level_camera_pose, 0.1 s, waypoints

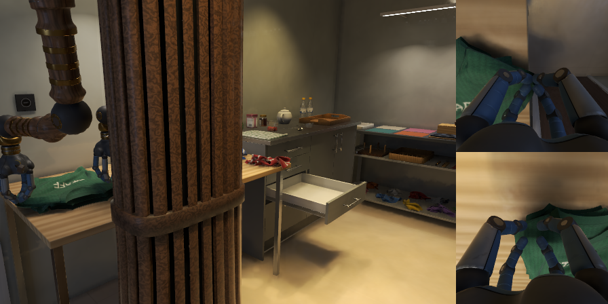R -525 434 1387, 0 100 0, -100 0 -1, 35, tips 0 -28 178, 28 0 178, 0 27 178, -28 0 178. L -803 450 1162, -1 100 0, 1 0 -100, 7, tips 0 14 174, 12 1 173, 0 -13 173, -13 0 173. Base. Camera 1319, 0 22 98, 100 0 0
R369608597500600500400500499035t500500500i500500500m500500500r500500500 L299612540499600500501500400007t500500500i500500500m500500500r500500500 B500500500

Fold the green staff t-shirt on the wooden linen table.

R368610596499600500400499498035i498500500m500499500r502500500 L299612541499600500501500400000t500479485i470499475m500531475r532500475
